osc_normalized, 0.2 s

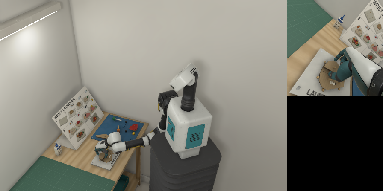R 405 -353 28, 1 -1 -100, 75 -66 1, 29, tips 16 16 124, 15 75 126, 7 45 62, -10 43 56, -22 42 51. Base. Camera 533 901 1450, -26 -76 -59, -95 32 1

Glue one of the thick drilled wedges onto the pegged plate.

[0.000, -0.012, 0.110, 0.002, 0.002, 0.015, 0.29, 0.003, -0.014, 0.002, 0.000, 0.017, 0.000, 0.000, -0.003, 0.007, 0.000, -0.004, 0.007, 0.000, 0.000, 0.000, 0.000, 0.000, 0.000]
